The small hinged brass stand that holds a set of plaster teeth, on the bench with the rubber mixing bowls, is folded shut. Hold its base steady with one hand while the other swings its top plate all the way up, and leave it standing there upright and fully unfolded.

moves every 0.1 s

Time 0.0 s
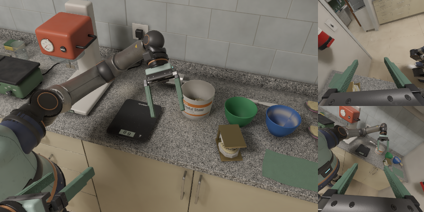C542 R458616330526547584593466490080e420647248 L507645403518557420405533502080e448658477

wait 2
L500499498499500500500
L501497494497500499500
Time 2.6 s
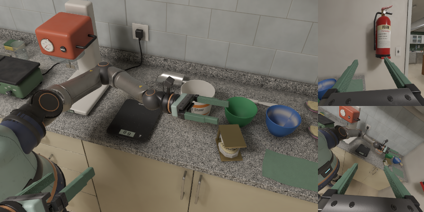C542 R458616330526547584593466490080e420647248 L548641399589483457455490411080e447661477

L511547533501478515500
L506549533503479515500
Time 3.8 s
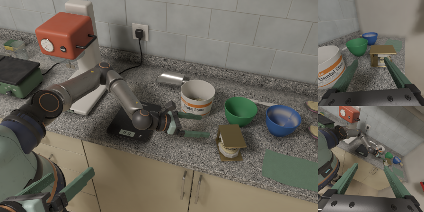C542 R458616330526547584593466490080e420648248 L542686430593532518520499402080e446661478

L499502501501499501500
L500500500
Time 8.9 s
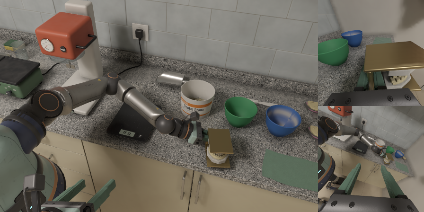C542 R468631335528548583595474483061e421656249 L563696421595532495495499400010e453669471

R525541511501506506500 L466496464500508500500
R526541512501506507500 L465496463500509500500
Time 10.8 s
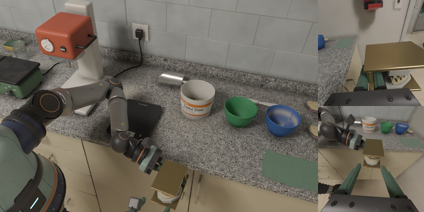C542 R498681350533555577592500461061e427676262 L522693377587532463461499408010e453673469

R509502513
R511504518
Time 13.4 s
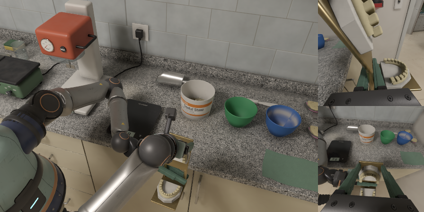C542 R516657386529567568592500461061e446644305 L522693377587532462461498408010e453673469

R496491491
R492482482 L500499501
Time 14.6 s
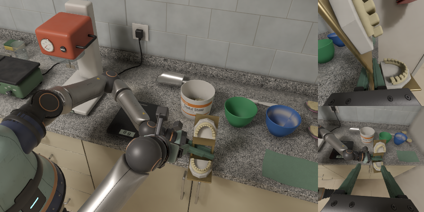C542 R511646375529567568592500461061e445640294 L549695406593533484484499401010e451668473

L534501536500492500500
L532501534499492500500
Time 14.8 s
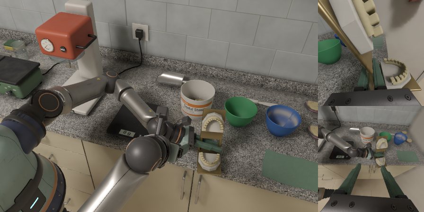C542 R511646375529567568592500461061e445640294 L557696414594533491490500400010e452668472

L528500531499492500500
L526500529500493500500
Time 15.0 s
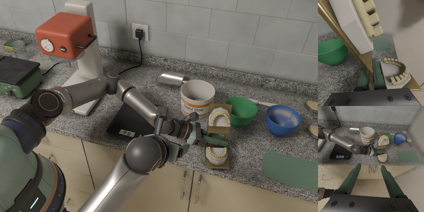C542 R511646375529567568592500461061e445640294 L563696421594533496496499400010e453668471

L524500525500494500500
L521501522499494500500
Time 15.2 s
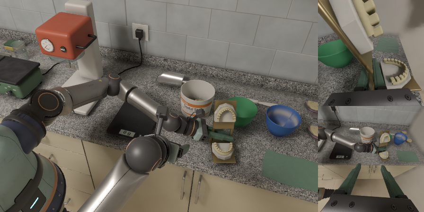C542 R511646375529567568592500461061e445640294 L568696427594533501501500400010e455669469

L517502519499495500500
L514504516499496500500
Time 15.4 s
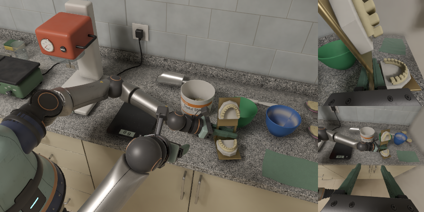C542 R511646375529567568592500461061e445640294 L573697432594533505505500400010e456670468

L508508509
L504512504500499500500
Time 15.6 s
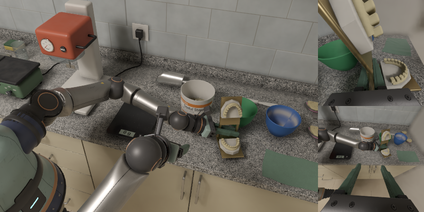C542 R511646375529567568592500461061e445640294 L575699434594533506507499400010e457671467

L500512501
L499508500
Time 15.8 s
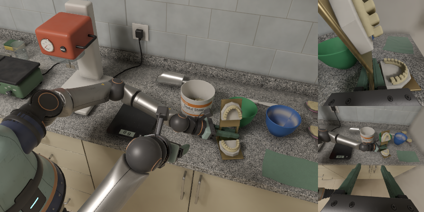C542 R511646375529567568592500461061e445640294 L575702434594533507507500400010e457672466

L499504500
L500501500500500500510
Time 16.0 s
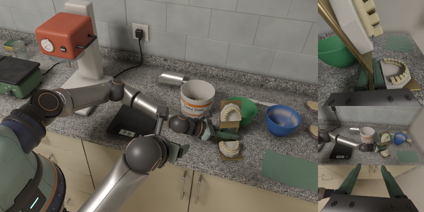C542 R511646375529567568592500461061e445640294 L575703434594533506507500400010e457672466

L499501500
L499501500
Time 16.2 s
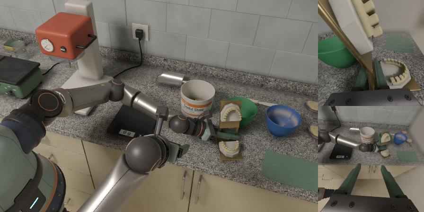C542 R511646375529567568592500461061e445640294 L575703434594532506507500400020e457673466

hold
hold
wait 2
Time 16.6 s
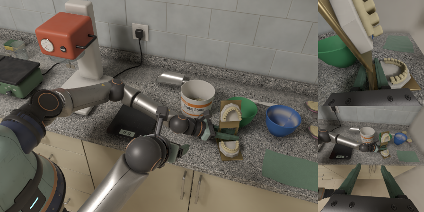C542 R511646375529567568592500461061e445640294 L575703434594533506507500400020e457672466

L489496500
L478492499
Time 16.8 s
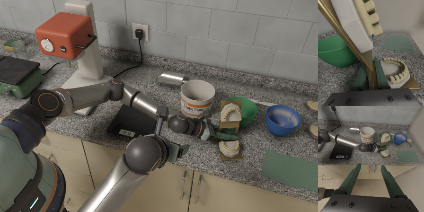C542 R511646375529567568592500461061e445640294 L573702434594533507507500400020e456672467

L468489498
L463488497
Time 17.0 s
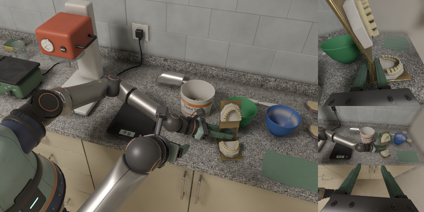C542 R511646375529567568592500461061e445640294 L567700434594533507507500400020e453669471

L460486497500499500500
L462485498499497500500
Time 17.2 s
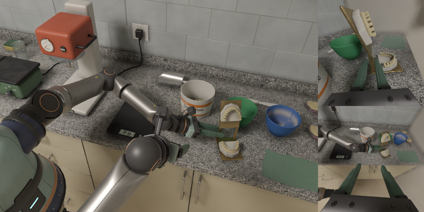C542 R511646375529567568592500461061e445640294 L560698433594533507507500400020e448666475

L467485498499494500500
L472485499500492500540
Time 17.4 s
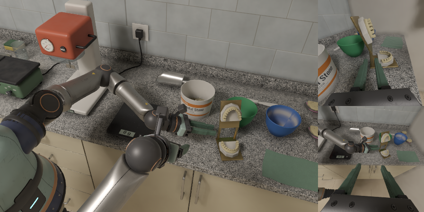C542 R511646375529567568592500461061e445640294 L550694433594532511512499401020e446663478

L478487499500492500500
L483489499500493500500
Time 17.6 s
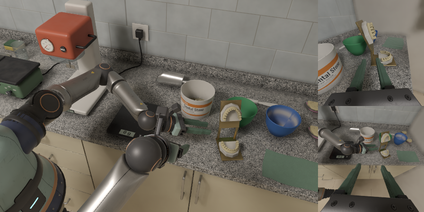C542 R511646375529567568592500461061e445640294 L545691432593532516517499402034e445662478

L491494499
L497498500
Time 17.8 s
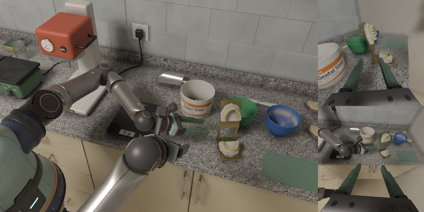C542 R511646375529567568592500461061e445640294 L543689432593533519520499402047e446662478

hold
L500500500
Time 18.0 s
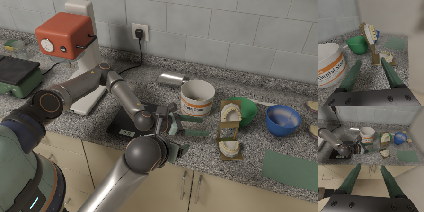C542 R511646375529567568592500461061e445640294 L543689432593533519521499402060e445662478

hold
hold
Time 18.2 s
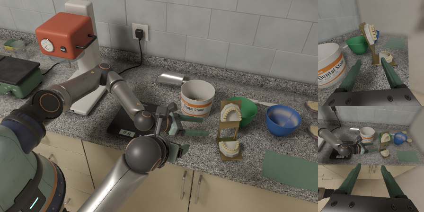C542 R511646375529567568592500461061e445640294 L543689432593533519521500402060e445662478

hold
hold
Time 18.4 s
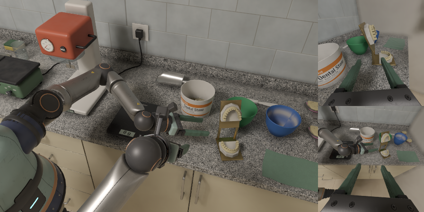C542 R511646375529567568592500461061e445640294 L543689432593533519521500402060e445662478

hold
hold
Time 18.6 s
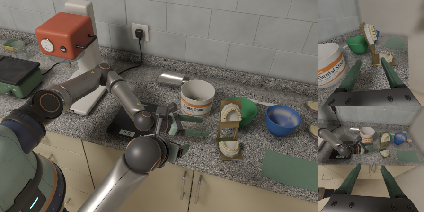C542 R511646375529567568592500461061e445640294 L543689432593533519521500402060e445662478

done
